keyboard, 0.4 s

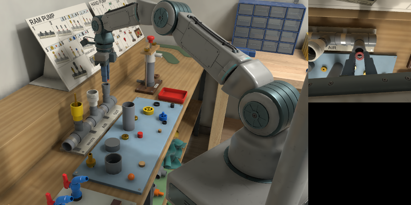R -186 482 1091, 0 100 0, 18 0 98, 18. Base. Camera 1433, 2 48 88, 100 -4 0

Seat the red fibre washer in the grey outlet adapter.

> a3 f19 x18
